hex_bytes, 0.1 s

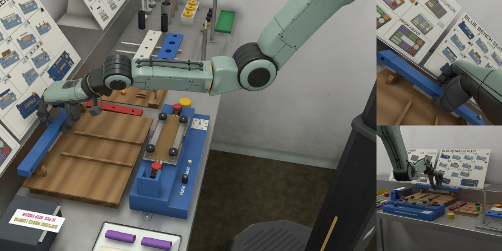R -329 750 871, -27 96 5, -94 -27 19, 25, tips 20 33 148, 30 77 149, 8 77 149, -14 49 71. Base. Camera 855, 3 65 76, 100 -4 0

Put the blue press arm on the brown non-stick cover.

7EA77F7978387FE800E88800800800800800800800800800800800800800800800
